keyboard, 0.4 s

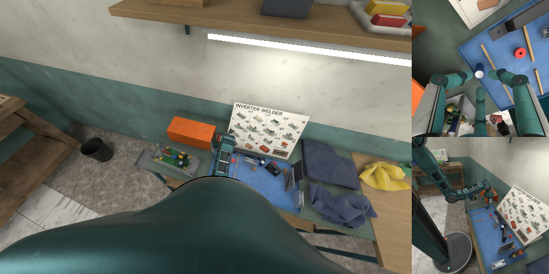R 79 764 389, 0 100 0, 22 0 -97, 35, tips 0 -26 152, 22 13 152, -23 13 152. Base. Camera 843, 0 84 54, 100 0 0

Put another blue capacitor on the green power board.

> a1 f16 w1 j1
